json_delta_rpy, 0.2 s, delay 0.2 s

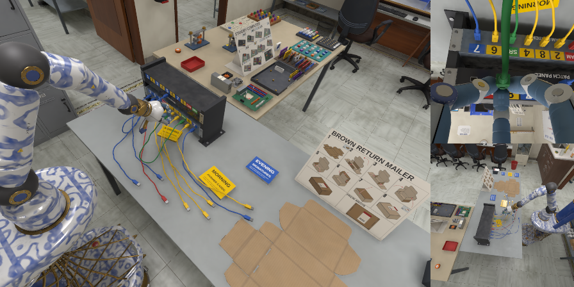R 623 38 219, 70 7 -71, 24 91 33, 6, tips 0 -14 145, 12 8 145, -5 1 145. Base. Camera 166 -582 944, 52 38 -77, 67 -74 8

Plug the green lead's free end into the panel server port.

{"arm": {"position": {"x": 27.3, "y": -6.3, "z": -15.6}, "rotation": {"roll": -0.2, "pitch": -0.2, "yaw": -1.4}, "grip": 0.00, "thumb": {"thumb_x": 0.0, "thumb_y": 1.1, "thumb_z": -0.2}, "index": {"index_x": -1.0, "index_y": -1.0, "index_z": -1.0}, "middle": {"middle_x": 1.0, "middle_y": 0.0, "middle_z": -1.0}}}
